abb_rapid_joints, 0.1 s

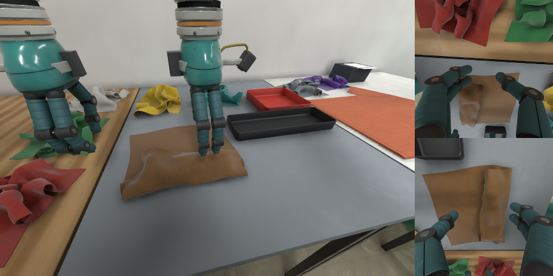R joints 77 38 -65 100 -103 93 73, 429 -58 85, 0 0 -100, -100 -4 0, 93, tips 0 -56 146, 12 54 147, -12 55 147. L joints 90 54 -86 103 -90 74 67, 449 149 86, 0 0 -100, 100 0 0, 42, tips 0 30 145, 12 -29 147, -12 -29 147. Torso joints 480. Base. Head -12 38. Camera 193 -18 248, 77 -17 -61, -21 -98 0
T_ROB_R: MoveAbsJ [76.8,37.7,-65.0,100.1,-103.4,93.0,73.5], vmax, fine, tool0;
T_ROB_R: g_MoveTo 93.1;
T_ROB_R: Set_thumb [0.0,-55.8,145.8];
T_ROB_R: Set_index [11.5,54.2,146.8];
T_ROB_R: Set_middle [-11.5,54.6,146.7];
T_ROB_L: MoveAbsJ [89.8,54.5,-86.3,102.7,-90.2,74.4,66.7], vmax, fine, tool0;
T_ROB_L: g_MoveTo 42.0;
T_ROB_L: Set_thumb [0.0,30.2,145.4];
T_ROB_L: Set_index [11.5,-28.8,146.8];
T_ROB_L: Set_middle [-11.5,-29.0,146.9];
Set_torso [480.5];
Set_base [0.0,0.0,0.0];
Set_head [-12.1,37.9];

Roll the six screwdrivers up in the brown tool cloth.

T_ROB_R: MoveAbsJ [76.3,40.1,-64.4,100.8,-102.7,93.0,72.1], vmax, fine, tool0;
T_ROB_R: g_MoveTo 93.2;
T_ROB_R: Set_thumb [0.0,-55.3,145.7];
T_ROB_R: Set_index [11.5,53.9,146.7];
T_ROB_R: Set_middle [-11.5,53.9,146.5];
T_ROB_L: MoveAbsJ [89.9,54.3,-86.3,103.6,-90.3,74.5,67.8], vmax, fine, tool0;
T_ROB_L: Set_thumb [0.0,29.7,145.3];
T_ROB_L: Set_index [11.5,-28.7,146.8];
T_ROB_L: Set_middle [-11.5,-29.4,147.0];
Set_base [-0.1,0.1,0.0];
